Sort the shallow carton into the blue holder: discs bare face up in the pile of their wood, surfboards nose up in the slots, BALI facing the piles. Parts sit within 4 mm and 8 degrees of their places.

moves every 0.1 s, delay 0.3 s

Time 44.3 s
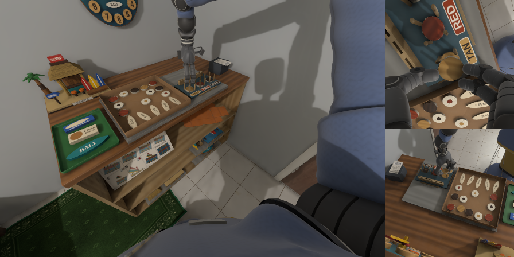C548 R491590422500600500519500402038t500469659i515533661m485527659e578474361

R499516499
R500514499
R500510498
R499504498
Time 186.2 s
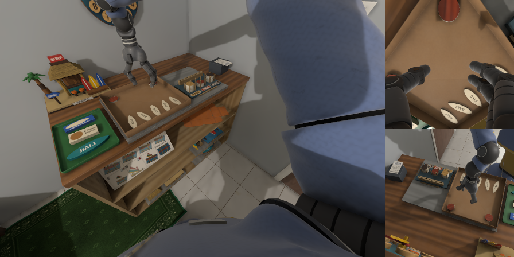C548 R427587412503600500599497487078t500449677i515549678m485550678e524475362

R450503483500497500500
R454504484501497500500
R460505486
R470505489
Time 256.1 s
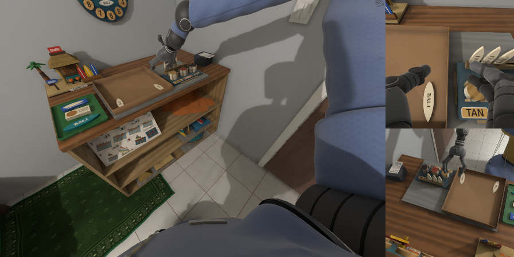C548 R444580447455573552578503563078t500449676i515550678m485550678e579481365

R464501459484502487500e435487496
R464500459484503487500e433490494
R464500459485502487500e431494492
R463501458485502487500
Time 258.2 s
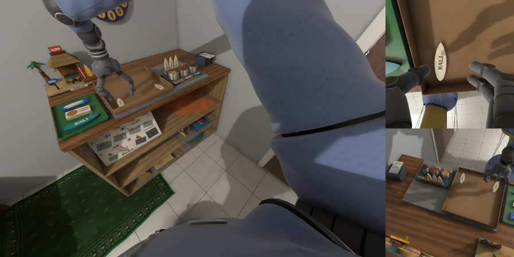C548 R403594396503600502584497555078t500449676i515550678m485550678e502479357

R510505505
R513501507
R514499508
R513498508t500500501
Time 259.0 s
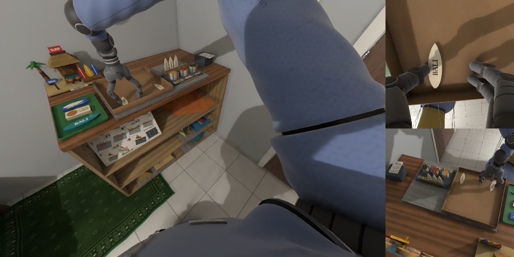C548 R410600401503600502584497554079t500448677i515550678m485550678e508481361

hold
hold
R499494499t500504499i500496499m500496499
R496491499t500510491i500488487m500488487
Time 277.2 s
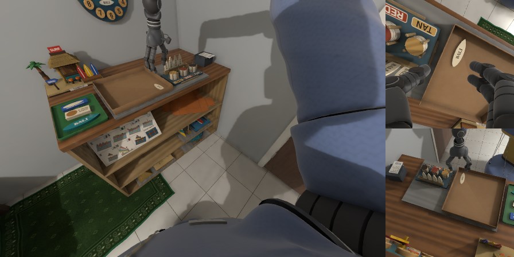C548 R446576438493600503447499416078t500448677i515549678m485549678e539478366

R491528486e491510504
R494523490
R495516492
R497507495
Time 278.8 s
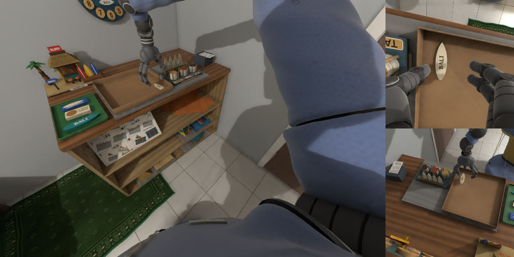C548 R441591430498600497434496425078t500448677i515549678m485549678e532481367

R499517499
R499518499
R496513496
R493509491
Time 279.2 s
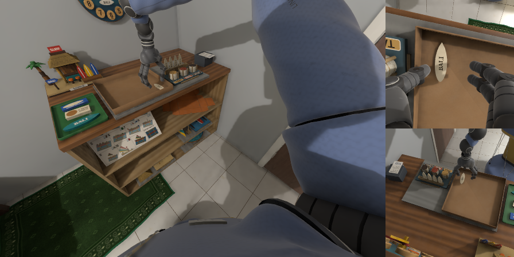C548 R441596430498600497434496425078t500448677i515549678m485549678e532484369

R490504487
R489500485
R488498485
R489498486
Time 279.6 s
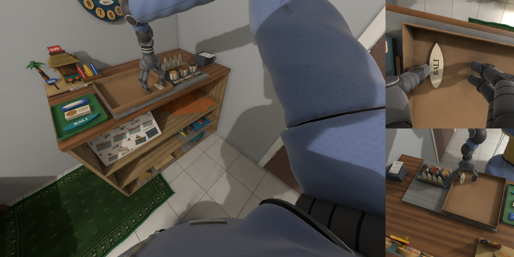C548 R439601428498600497434496425078t500448677i515549678m485549678e532487370

R494494491
R499490497e496495497
R500491500
hold
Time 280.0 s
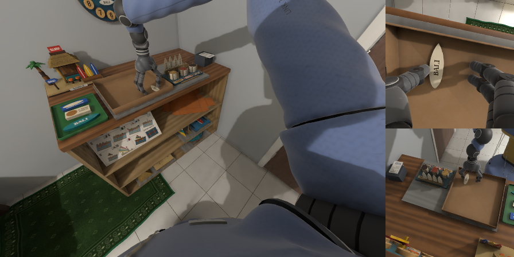C548 R435600422498600498434497425078t500448677i515549678m485549678e530487370

R500499499
hold
R500498499t500504500i500496498m500496498
R500494499t500510490i500488486m500488486
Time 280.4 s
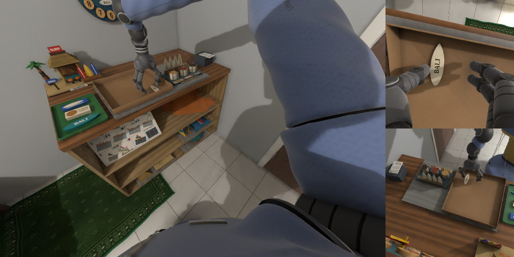C548 R435598422498600497434497425078t500448677i515549678m485549678e530484369

R503491500t500512487i500487485m500486483
R510493502501501499500t500512483i500489486m500488486
R517498504502502498500t500510489i500490493m500490494
R517502504i500491497m500497498
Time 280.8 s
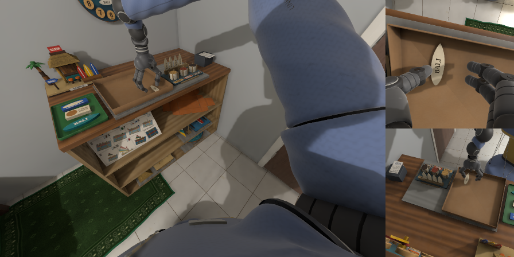C548 R435596423498600497434497425056t500458669i515537667m485537666e530483368

R511502502501500499500t500504499i500495500m500495500
R505501500501500499500t500503500i500497500
Rt500495504m500499500
Rt500503498i500495498m500494498
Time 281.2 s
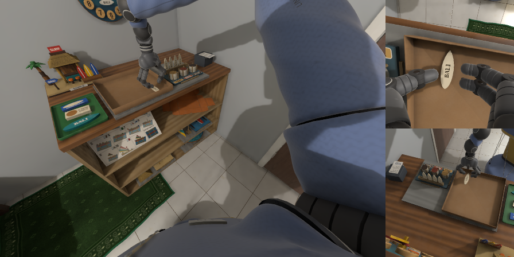C548 R442597424499600499432499426037t500468658i515527660m485529660e535483368

Rt500503498i500499499m500499499
Rt500508497i500497499m500497499
Rt500503501i500502501m500501501
Rt500501500i500500501m500499500
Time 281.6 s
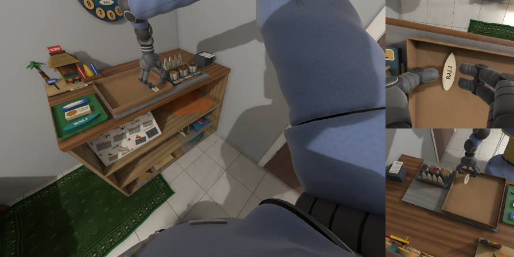C548 R442597425500600500432500426031t500470658i515524659m485525659e535483368

Rt500499501i500502501m500501501
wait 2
R499502499500502500500
R499505499500504500500
R500511499500505500500
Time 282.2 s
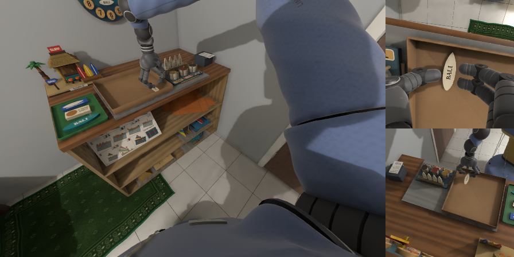C548 R442597425500600500432500426030t500473658i515525660m485525660e535483368

R500515499500506500500
R500516499
R499513499
R499506499
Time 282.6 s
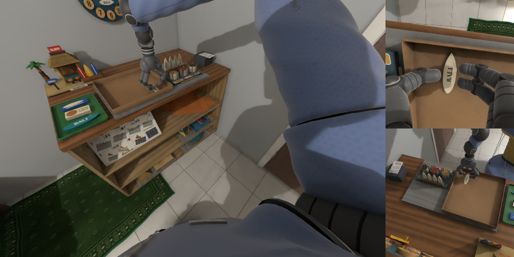C548 R442602425500600500427500432030t500473658i515525660m485525660e535486370

hold
hold
Rt500505500i500496500m500496500
Rt500506500i500495500m500495500
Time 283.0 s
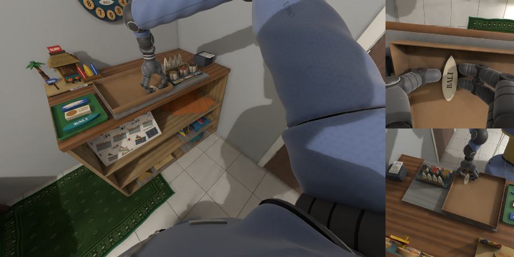C548 R442605424500600500427500432030t500473658i515525660m485525660e535489371

Ri500495500m500495500
Rt500503500i500495500m500495500
Rt500498500i500495500m500499500
Rt500500499i500499499m500498499
Rt500506496i500496497m500494497
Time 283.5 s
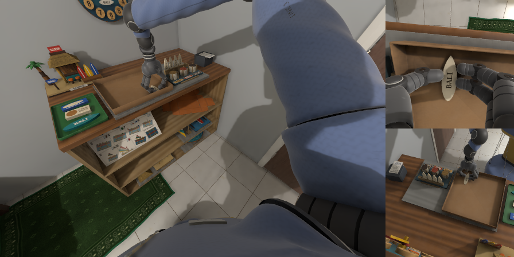C548 R442605425500600500427500432021t500477659i515521660m485522660e535489371

Rt500505497i500498498m500495498
Rt500507497i500496498m500494497
Ri500495498m500493497
Rt500508496m500492497
Rt500509496i500494498
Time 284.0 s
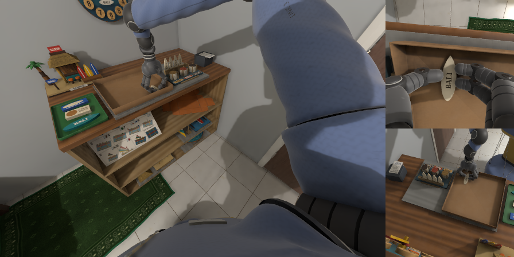C548 R442605425500600500427500432020t500477658i515518659m485521660e535489371

hold
R500498499
R500492499t500510495i500493497m500490496
R499483499e496491495
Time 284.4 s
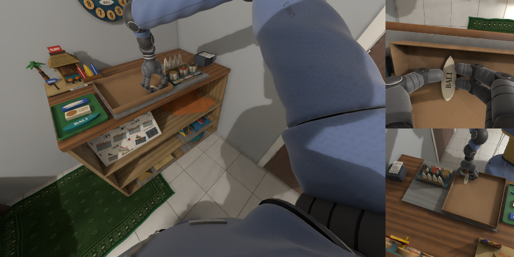C548 R442605425500600500427500432019t500477659i515518660m485521660e535489371

R499469499t500512494i500492496m500489495
R501459500501499500500
R510460507503492502500
R520467516506483504500t500513493i500491496m500488495
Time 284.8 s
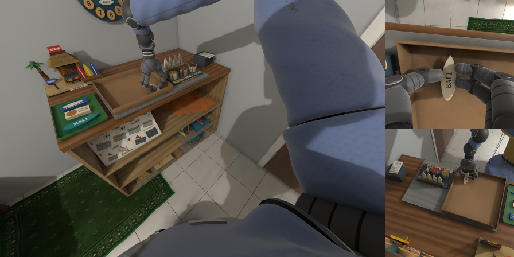C548 R442599425500600500427500432019t500477659i515518660m485521660e535484369

R528481525508476505500
R530493530510473505500e540493498
R530500533512471504500m500488494e541496498
R529502534514470504500e543503500
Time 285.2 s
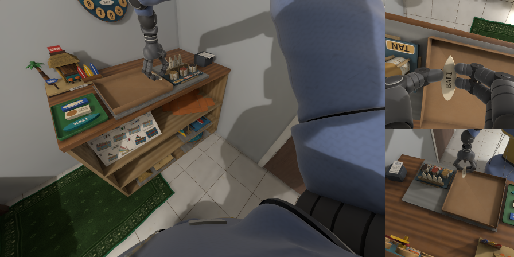C548 R448586430495600506440502420019t500477659i515518660m485521661e542477366

R527502535515471503500e546515505
R525500535516472502500e542517506
R524499537517472501500e540518505
R521497535517473500500e538521505
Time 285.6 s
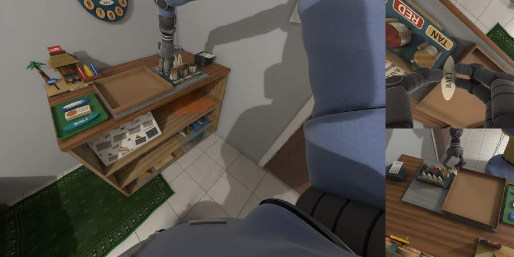C548 R462586447482596520484517403019t500477659i515517660m485521661e564476365

R520496535518473499500e535519503
R518494534519473498500e534522503
R516491532520475497500t500512493m500489495e531520502
R515490531521476497500e527515500
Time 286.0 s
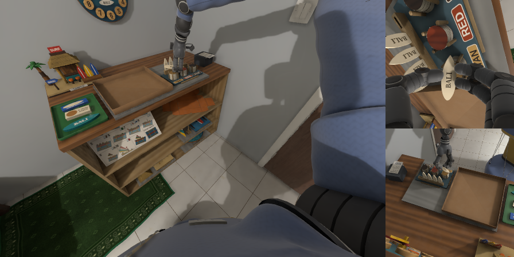C548 R472586463471590533524541412019t500477659i515517660m485521661e580483366

R514488529522476496500e528518500
R513487527522477494500e526519500
R513486526523477493500e524515499
R511485523524478493500e526519499
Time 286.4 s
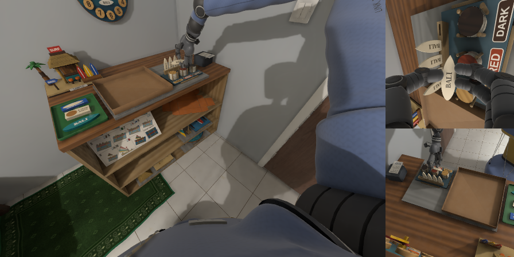C548 R478582477460580546555560442019t500477659i515517660m485520661e592489365

R512485520525479493500e525518498
R512486517525480492500e525520498
R510483515526482491500e524520498
R511485513526483490500e523519497
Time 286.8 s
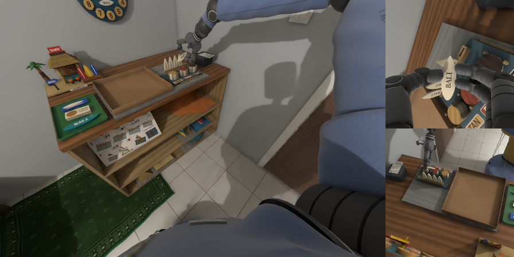C548 R484576489451567556574565487019t500477659i515517660m485520661e602495364

R511487511526484489500e523524498
R509490511526485489500e520524499
R503498516523488491500e506519504
R495507521517492493500
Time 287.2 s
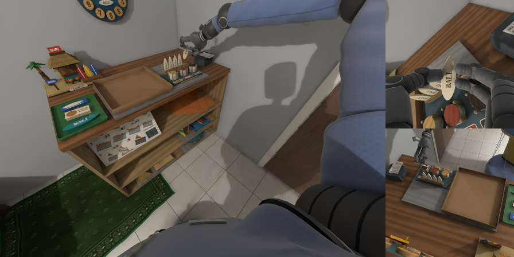C548 R488570495444552565581550530019t500477659i515517660m485520661e612502362

R488515523510496496500
R485518523
R488517516
R492514509500500501500
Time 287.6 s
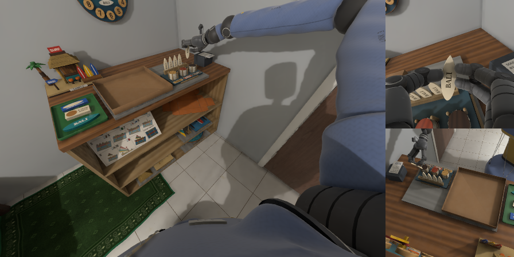C548 R487572504441541569580530551019t500477659i515517660m485520661e610508366

R497506503
hold
hold
hold
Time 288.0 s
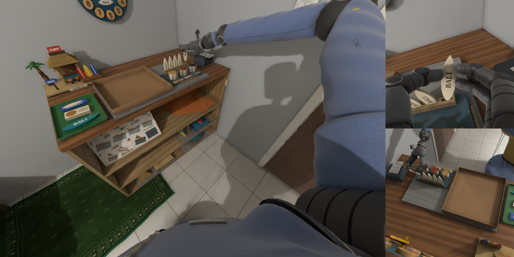C548 R484579510440541569580531552019t500477659i515517660m485520661e605512369

hold
hold
R498502499
R497505500500500501500
R497506500
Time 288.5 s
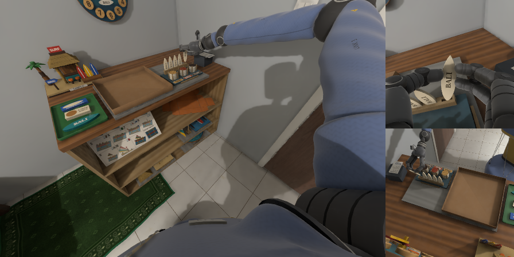C548 R484579510440540569580531552019t500477659i515517660m485520661e605512369

R497505501
R497503500
R498502500
hold
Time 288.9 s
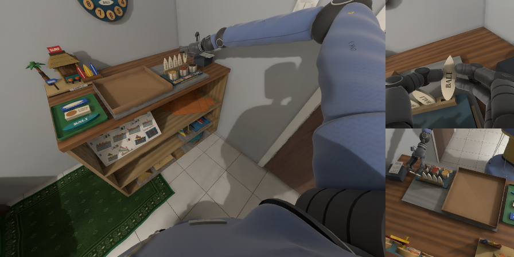C548 R483581510440540569580531552019t500477659i515517660m485520661e604515370

hold
R499499499
R499498500500499500500
R498498500
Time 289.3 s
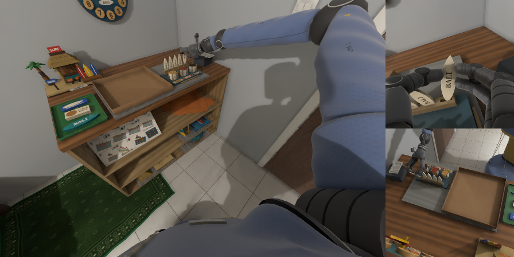C548 R483582511440540569580532552019t500477659i515517660m485520661e603515371

R498499500501500500500
R499499498503500502500
R501499496505500504500
R504498494509500507500
R505498492513499509500
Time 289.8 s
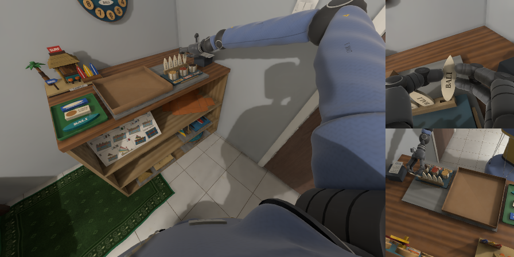C548 R482583511439539569579531552019t500477659i515517660m485521661e604516371

R505499490516499508500
R503500489517499506500e511528500
R500500488518499503500e504523502
R497500488517499499500
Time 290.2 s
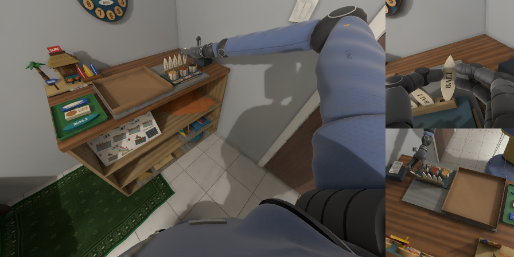C548 R484582509435523573576531557019t500477659i515517660m485520661e611525370

R496502489515499495500
R495504490513499493500
R495505492510499494500
R496505494507500495500i500492496
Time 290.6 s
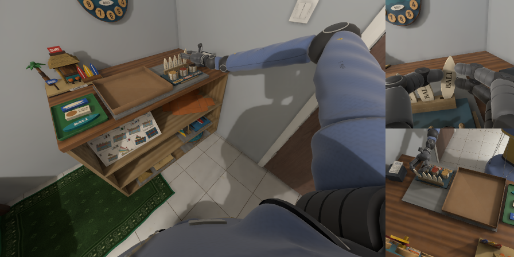C548 R483583504434505575575517564019t500477659i515517660m485520661e612531370

R497503496504500496500
R498501497502500498500
R499500498
hold
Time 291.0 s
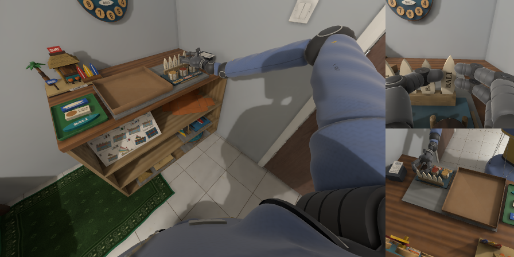C548 R482585502434501575575501566019t500477659i515517660m485520661e611532371

hold
hold
hold
hold
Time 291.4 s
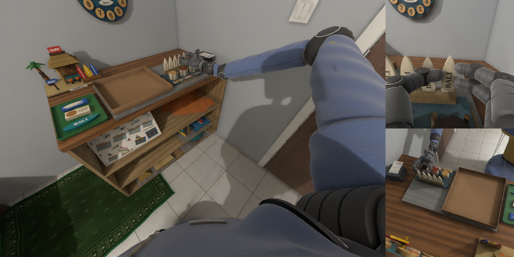C548 R482586502434501575575500566019t500477659i515517660m485520661e610532371

R499497498
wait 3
Rt500506497i500496499m500495498
Rt500501500i500499500m500499500
Rt500498500i500502500m500502500
Rt500497500i500503500m500503500
Rt500495500i500506500m500505500
Rt500498500m500503500
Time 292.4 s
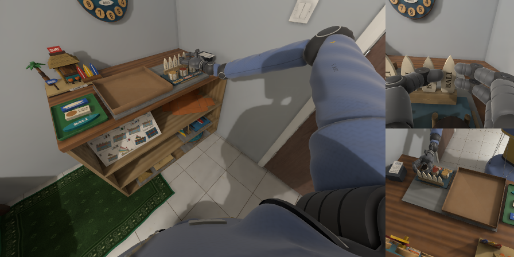C548 R482586501434501575575500566019t500477660i515517660m485520661e610532371

Rt500500499i500504500m500501499
hold
hold
hold
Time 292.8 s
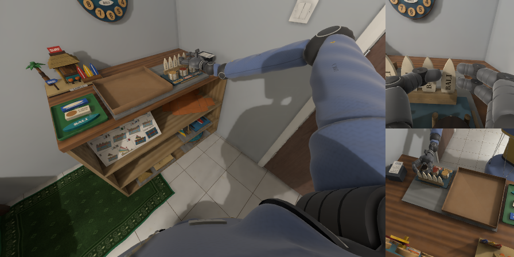C548 R482586501434501575575500566028t500473659i515523660m485524661e610532371

hold
R504496494499500499500t500499500i500501500m500501500
R508493489498500498500t500491500i500509500m500510500
R511484487493500493500t500487506i500518511m500518511e520483487
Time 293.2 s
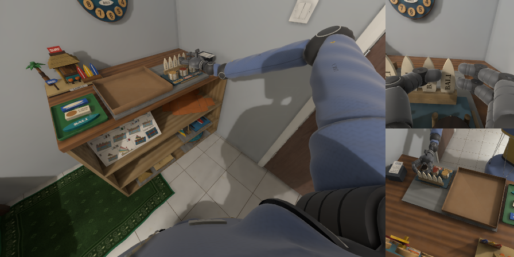C548 R482586501434501575575500566027t500474659i515524660m485524660e610532371

R510476485486499487500t500483516i500516515m500516515e523470482
R509467478483499485500t500486516e523466480
R508465472483500485500i500503506m500503506e516462481
R507463468484500485500t500496504i500504504m500504504e506453482
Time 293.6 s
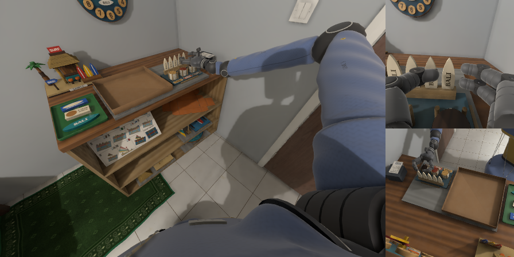C548 R485582497434511575575500566050t500464663i515537667m485537667e619524365

R505460465484500486500t500498501
R504460464484500486500t500500499
R504462466485500487500
R503469473488500489500t500501500
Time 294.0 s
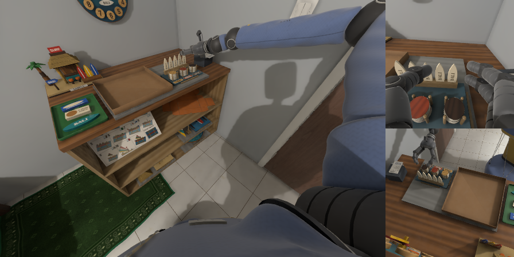C548 R489568485439541568575500567071t500452677i515545677m485545677e624505357

R502479482492500492500
R500489491495500495500
hold
R498498499
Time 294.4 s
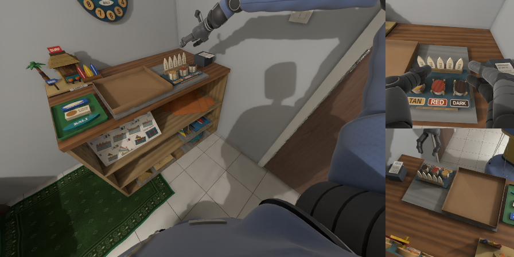C548 R492555472447561559575500566072t500452676i515547678m485547678e620489352

hold
hold
hold
hold
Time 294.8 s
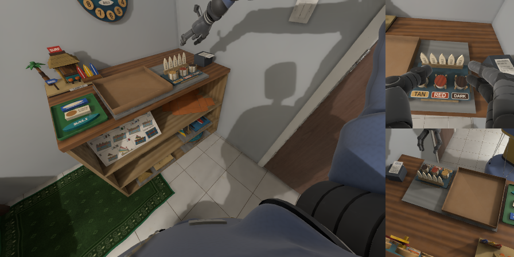C548 R492554471449565557575500566072t500452677i515547678m485547678e619488351

R498499499
hold
hold
hold
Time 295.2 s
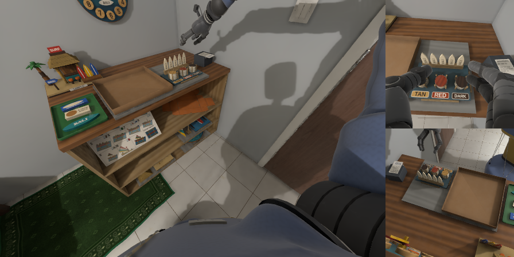C548 R491554471449565557575500566072t500452677i515547678m485547678e619488352

hold
hold
hold
hold
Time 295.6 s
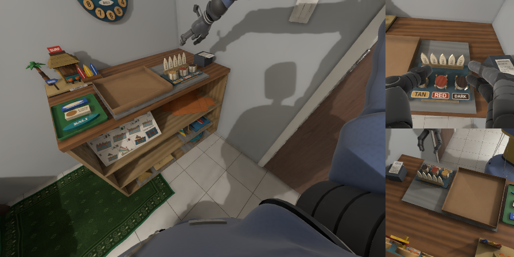C548 R491554471449565557575500566072t500452677i515547678m485547678e619488352

hold
hold
hold
hold
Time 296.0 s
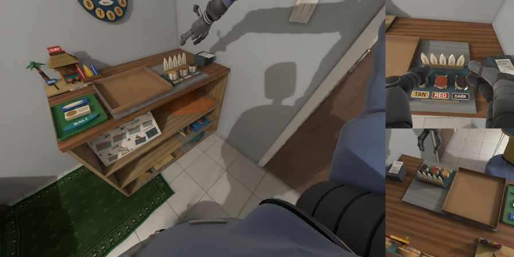C548 R491554471449565557575500566072t500452677i515547678m485547678e619488352

done
